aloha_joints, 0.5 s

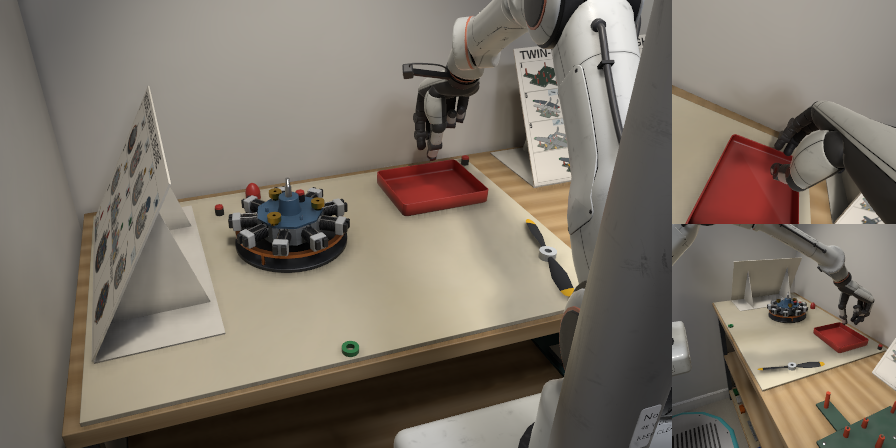R joints 14 40 76 2 29 -17, 830 -155 102, 4 4 -100, 98 -19 3, 24, tips 22 44 177, 34 89 178, 9 89 177, -14 57 94, -31 55 85. Torso joints 508. Base. Camera -248 370 628, 82 -24 -52, -29 -96 -2
[0.250, 0.699, 1.329, 0.037, 0.511, -0.301, 0.18, 0.022, 0.044, 0.177, 0.034, 0.089, 0.178, 0.009, 0.089, 0.177, -0.014, 0.057, 0.094, -0.031, 0.055, 0.085, 0.508, 0.000, 0.000, 0.000]

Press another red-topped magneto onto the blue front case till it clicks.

[0.293, 0.893, 1.033, -0.463, 0.651, 0.283, 0.18, 0.022, 0.044, 0.177, 0.034, 0.088, 0.178, 0.009, 0.090, 0.177, -0.014, 0.057, 0.094, -0.030, 0.056, 0.084, 0.508, 0.000, 0.000, 0.000]
